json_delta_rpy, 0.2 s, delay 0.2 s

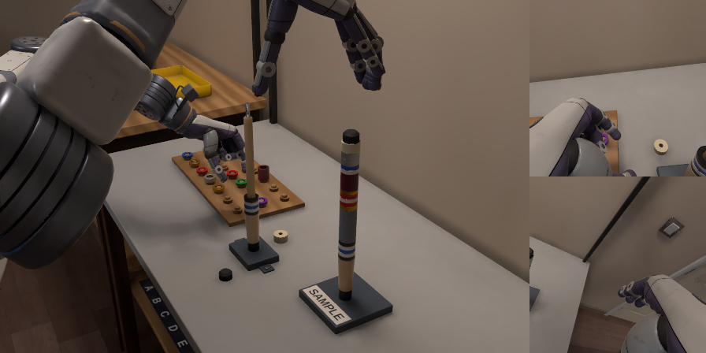R 556 -188 1226, 0 0 -100, 100 0 0, 96, tips 15 -12 123, 21 106 124, 4 106 125, -13 107 122, -28 104 102. L 525 319 881, 26 -43 -87, -86 -51 0, 25, tips 15 -18 124, 15 -75 125, 7 -43 71, -10 -40 62, -22 -39 57. Base. Camera 386 -806 1424, 16 88 -44, 98 -19 -3

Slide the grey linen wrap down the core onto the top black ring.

{"left": {"position": {"x": 3.8, "y": 46.1, "z": -0.9}, "rotation": {"roll": -0.1, "pitch": 0.1, "yaw": 1.5}, "ring": {"ring_x": 0.0, "ring_y": -0.1, "ring_z": 1.5}}}
